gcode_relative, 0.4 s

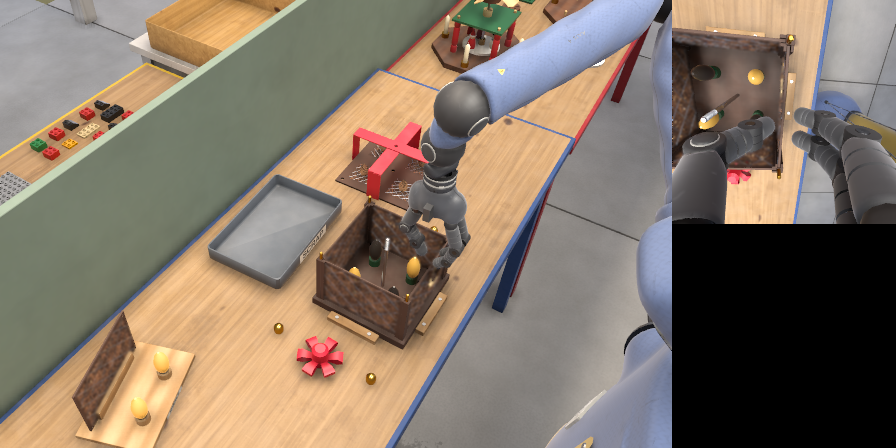R 533 -309 195, -6 0 -100, -99 -12 6, 21, tips 0 -23 177, 15 21 178, -15 21 178. Base. Camera 172 504 1161, 41 -56 -72, -79 -61 2

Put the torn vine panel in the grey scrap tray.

G91 G1 X-0.7 Y0.2 Z-43.7 A0.0 B0.0 C0.0 S21.6
